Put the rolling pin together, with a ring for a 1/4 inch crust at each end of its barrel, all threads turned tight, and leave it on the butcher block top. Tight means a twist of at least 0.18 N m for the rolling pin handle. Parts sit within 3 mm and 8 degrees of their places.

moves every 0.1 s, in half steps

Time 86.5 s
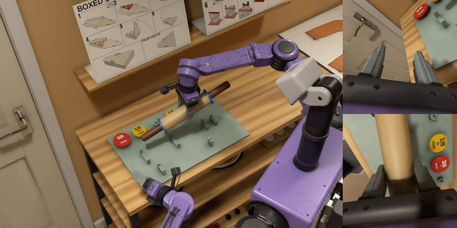C547 R500800532491600504461493592051e588744544 L457810465436526572554582518054e472766350

R588526590496550517500
R588526590496550517500
R587526592496550517500
R587528592496550517500
R587526592496550517500
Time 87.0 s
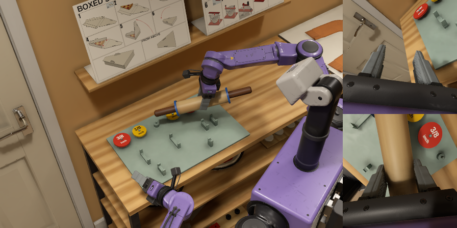C547 R516805548482598505491493599051e612751550 L457810465436526572554582518054e472766350

R589526593496550517500
R589526593496550517500
R590526592496548517500
R589526593496550517500
R587526592497550516500
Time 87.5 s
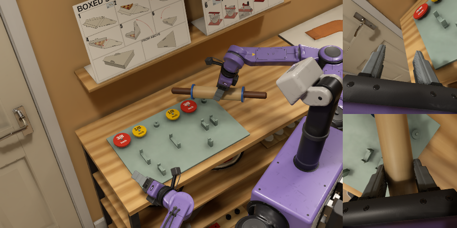C547 R534812568472595511528498596051e632757547 L457810466436526572554582518054e472766350

R584532589497548516500
R581540587497546516500
R575556579495542514500
R567568569497538513500
R556574557498532511500
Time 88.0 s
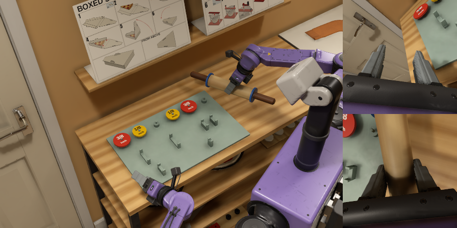C547 R549821585467593517556505583051e645761543 L457810466436526572554582518054e472766350

R546574545499526510500
R532562530499518507500
R520550517
R509532508
R504522501
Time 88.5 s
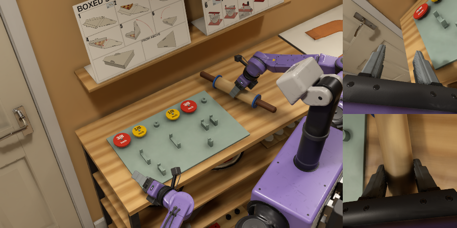C547 R555833591465591521565508575051e647763542 L457810466436526572554582518054e472766350

hold
hold
R501500498
hold
hold
R500500500498500499517
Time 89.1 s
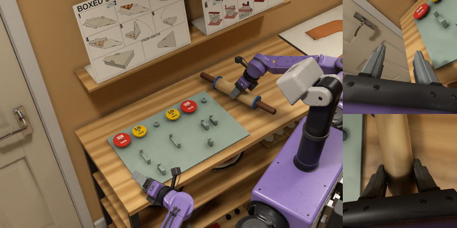C547 R555835591464591521565508575051e647763542 L457810465436526572554582518054e472766350

R500498500
R500488500
R500476500
R501454498
R503434497
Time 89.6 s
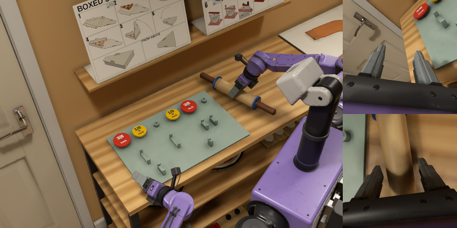C547 R555831591465591521565508575068e647763542 L457810465436526572554582518054e472766350

R508416494
R512404492
R518398489
R522402487
R520416489
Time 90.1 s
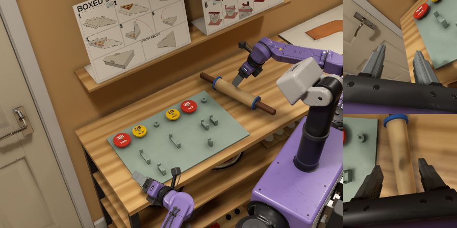C547 R558812590465591521565508575068e651762539 L457810465436526572554582518054e472766350

R516438490
R511462494
hold
R501492498
hold
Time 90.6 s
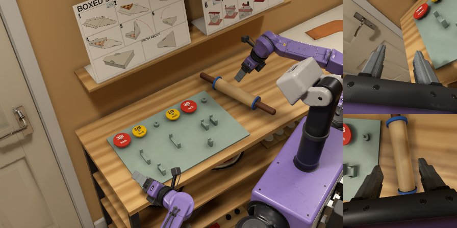C547 R560806589465591521565508575068e653762538 L457810465436526572554582518054e472766350

hold
hold
hold
hold
hold
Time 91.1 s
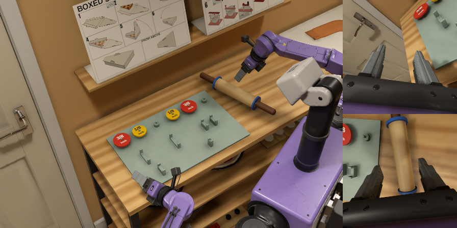C547 R560806589465591521565508575068e653762538 L457810465436526572554582518054e472766350

hold
hold
hold
hold
hold
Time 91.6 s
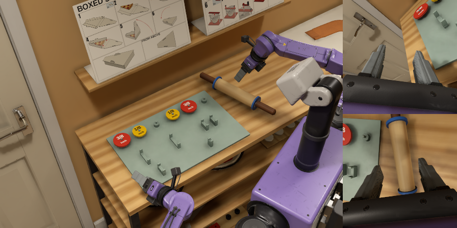C547 R560806589465591521565508575068e653762538 L457810465436526572554582518054e472766350

done
